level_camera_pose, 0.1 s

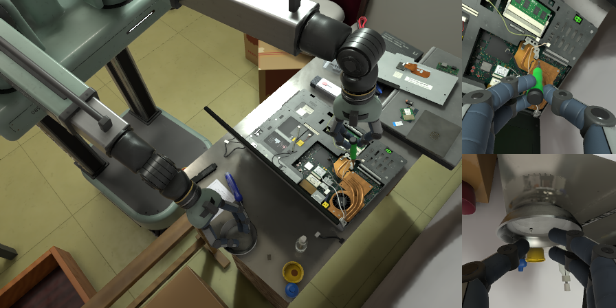R -60 792 219, 61 71 -36, 50 1 87, 20, tips 0 -19 146, 12 18 147, -12 18 147. L 212 673 389, 16 98 -12, 92 -19 -35, 6, tips 0 11 146, 12 -11 146, -12 -13 146. Camera 828, -8 87 48, 100 10 0
R485698305561571464550501587020t500500500i500500500m500500500 L553668347516598488592481465006t500500500i500500500m500500500

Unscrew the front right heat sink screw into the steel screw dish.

L553668347515598488592481464000t500485493i500510496m500513495
